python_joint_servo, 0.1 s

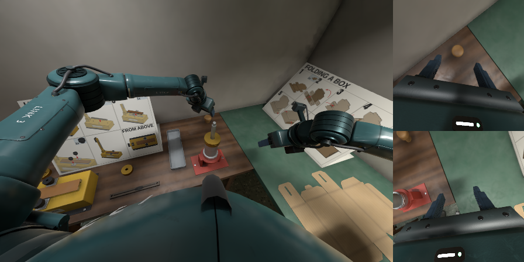R joints 78 70 -89 131 -122 67 54, 427 -237 134, 46 11 -88, 23 -97 0, 68. L joints 89 18 -103 77 -109 53 40, 613 20 114, 46 -21 -86, -47 -88 -3, 78. Torso joints 428. Base. Head 6 48. Camera 108 8 524, 67 7 -74, 10 -99 0
right.servo_j([1.358, 1.220, -1.549, 2.288, -2.134, 1.169, 0.939])
right.gripper.move(0.068)
left.servo_j([1.550, 0.309, -1.801, 1.344, -1.907, 0.918, 0.701])
left.gripper.move(0.078)
torso.move(0.428)
base.move(0.000, 0.000, 0.000)
head.move(0.104, 0.837)

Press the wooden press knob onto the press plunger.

left.servo_j([1.466, 0.216, -1.811, 1.178, -2.017, 0.836, 0.825])
